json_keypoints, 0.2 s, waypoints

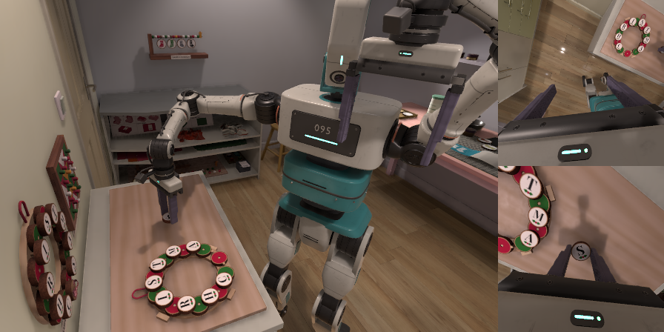R 401 -401 86, 0 -1 -100, -17 -99 1, 47. L 395 195 536, 0 0 -100, 0 -100 0, 128. Base. Camera 905 262 745, -72 -49 -49, -57 82 4
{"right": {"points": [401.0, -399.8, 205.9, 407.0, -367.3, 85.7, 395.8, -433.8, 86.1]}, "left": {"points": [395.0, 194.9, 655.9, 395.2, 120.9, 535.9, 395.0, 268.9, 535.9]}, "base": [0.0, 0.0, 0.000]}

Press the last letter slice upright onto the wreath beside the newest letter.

{"right": {"points": [402.6, -345.6, 205.9, 413.9, -318.9, 85.9, 391.6, -371.9, 85.8]}, "base": [-0.2, -0.1, 0.000]}
